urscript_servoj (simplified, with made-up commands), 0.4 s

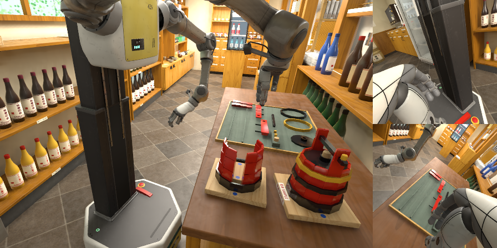R joints 90 48 -89 103 118 -44 -39, 593 -20 1047, 0 -2 -100, -16 99 -2, 21, tips 15 32 134, 25 69 135, 6 69 135, -11 43 71. L joints 22 72 -96 105 -63 35 76, 122 283 731, -34 -1 -94, 28 95 -11, 42, tips 14 -22 134, 25 -80 136, 7 -79 135, -11 -43 71. Torso joints 801. Base. Camera 642 -735 1267, -36 83 -43, 91 42 4
right: servoj([1.5770, 0.8324, -1.5512, 1.8012, 2.0647, -0.7687, -0.6829])
right: rq_move(203)
right: set_thumb([0.015, 0.032, 0.134])
right: set_index([0.025, 0.069, 0.135])
right: set_middle([0.006, 0.069, 0.135])
right: set_ring([-0.011, 0.043, 0.071])
left: servoj([0.3840, 1.2570, -1.6817, 1.8308, -1.1059, 0.6085, 1.3316])
left: rq_move(153)
left: set_thumb([0.014, -0.022, 0.134])
left: set_index([0.025, -0.080, 0.136])
left: set_middle([0.007, -0.079, 0.135])
left: set_ring([-0.011, -0.043, 0.071])
set_torso([0.801])
set_base([0.000, 0.000, 0.0000])

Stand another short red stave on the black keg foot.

right: servoj([1.5764, 0.8310, -1.5509, 1.7987, 2.0655, -0.7700, -0.6841])
right: rq_move(204)
right: set_index([0.025, 0.069, 0.136])
left: servoj([0.2571, 1.0716, -1.7922, 1.7622, -1.3508, 0.1952, 1.4801])
left: set_index([0.025, -0.079, 0.135])
set_base([0.000, 0.000, -0.0003])
